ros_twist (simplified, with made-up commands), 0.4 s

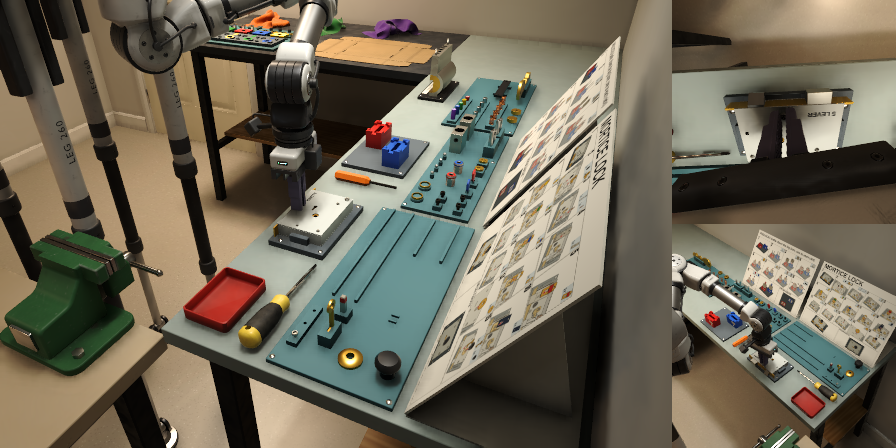R 561 -36 44, 1 0 -100, -15 99 0, 7. Camera 967 -723 529, -36 75 -56, 91 42 -2

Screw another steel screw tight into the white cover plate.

twist: {linear: {x: -0.002, y: 0.001, z: 0.000}, angular: {x: 0.02, y: 0.02, z: -2.22}}
gripper: {position: 0.000}
